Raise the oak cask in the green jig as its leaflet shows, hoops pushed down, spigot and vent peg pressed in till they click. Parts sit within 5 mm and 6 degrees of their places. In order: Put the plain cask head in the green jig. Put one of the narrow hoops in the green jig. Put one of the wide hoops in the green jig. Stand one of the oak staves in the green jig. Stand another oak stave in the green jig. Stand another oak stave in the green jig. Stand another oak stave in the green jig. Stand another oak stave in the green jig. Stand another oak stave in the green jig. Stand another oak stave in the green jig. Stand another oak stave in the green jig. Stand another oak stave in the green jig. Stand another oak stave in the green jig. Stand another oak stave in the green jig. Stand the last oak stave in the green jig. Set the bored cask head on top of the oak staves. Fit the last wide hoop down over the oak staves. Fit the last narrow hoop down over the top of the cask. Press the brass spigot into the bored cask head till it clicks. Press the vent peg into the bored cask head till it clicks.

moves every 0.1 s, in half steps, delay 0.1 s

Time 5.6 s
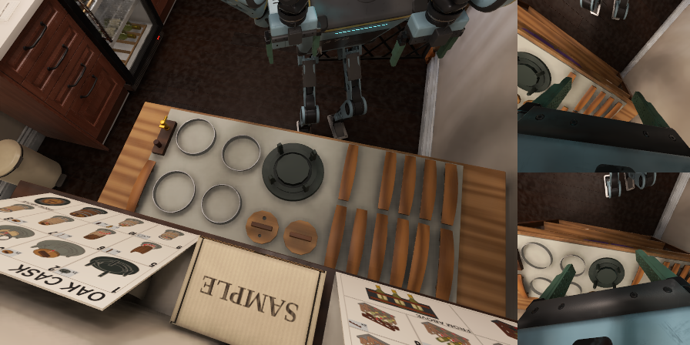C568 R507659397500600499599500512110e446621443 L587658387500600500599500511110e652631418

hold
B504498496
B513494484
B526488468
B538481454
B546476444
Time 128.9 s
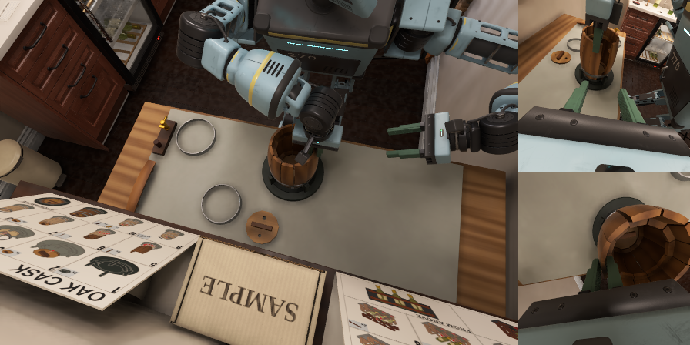C568 R519682333503600500404503528013e455618376 L564671334414547518520500598054e667660376

hold
hold
hold
R499492499
R499472499
R493450499500500500528
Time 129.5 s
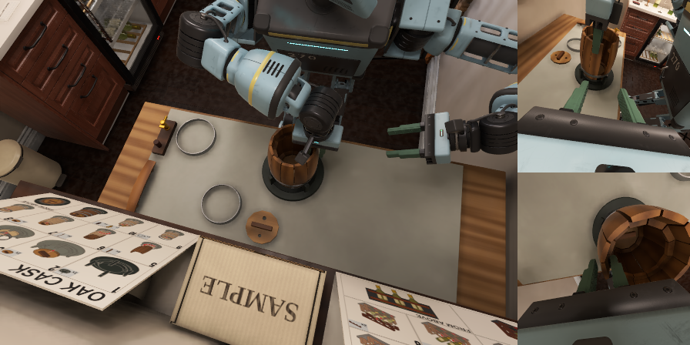C568 R519681333503600500404503528024e455617377 L564671334414547518520500598054e667660376

R480434500
R456428499
R425430496
R402440497
R392442498
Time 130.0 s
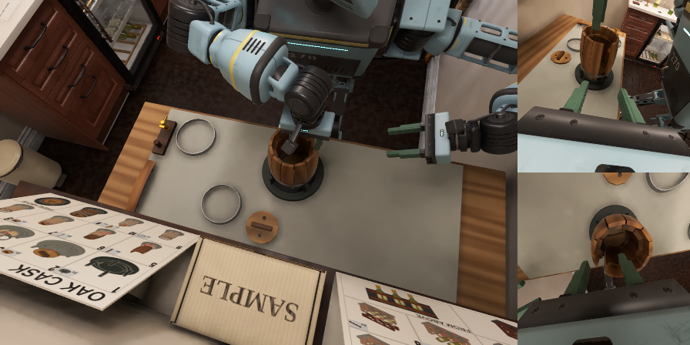C568 R510665333503600500404503528052e448612382 L565671334414547518520500598054e667660376

R391442497
R394442497e449486540
R391448497500500503500
R388456497
R384470495
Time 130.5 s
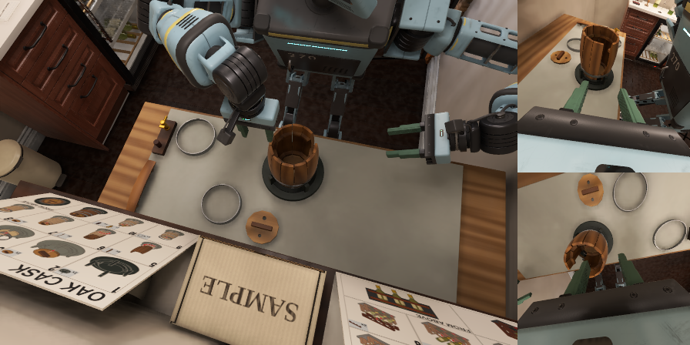C568 R477648332502600500404502528052e430610394 L564671334414547518520500598054e667660376

R380486497
R378500496
R378508496e455518526
R380516497e459520524
R380522497e462524522
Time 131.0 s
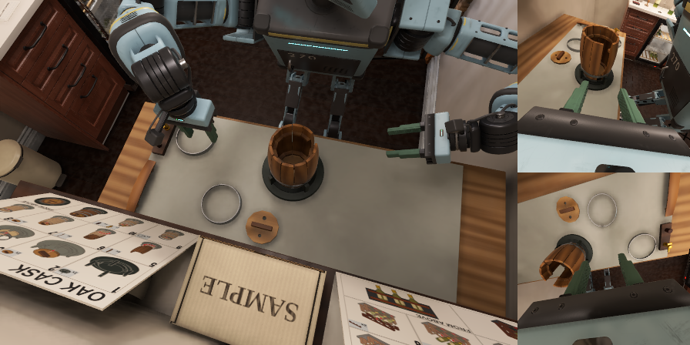C568 R444646331502600500404502528052e417615401 L564671334414547518520500598054e667660376

R384534495500500503500e465528519
R390546495
R397564497
R407578498
R417588497
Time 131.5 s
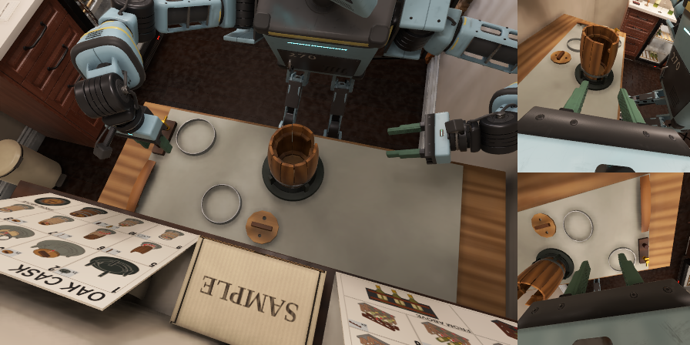C568 R413659331501600500404501528052e407625405 L564671334414547518520500598054e667660376

R422592496
R424594498
R424594498
R424594498
R424594498499500501500e493540493
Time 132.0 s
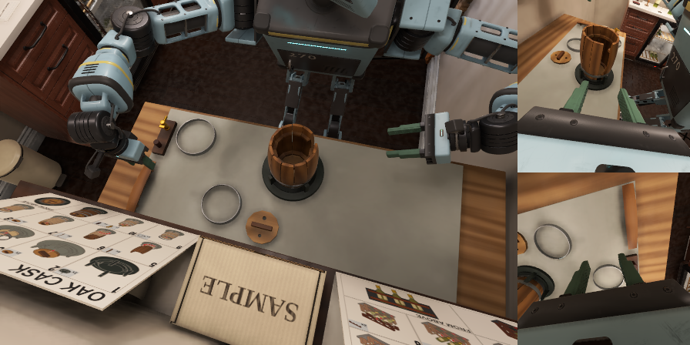C568 R394682330501600500404501528052e402635406 L564671334414547518520500598054e667660376

R426592498
R431586496
R439578496
R455558498
R473534499
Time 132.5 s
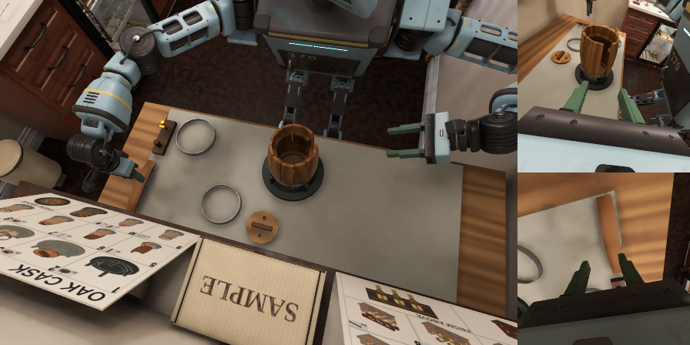C568 R374707330501600500404501528052e402648401 L564671334414547518520500598054e667660376

R487514499
hold
hold
hold
hold
R500522503
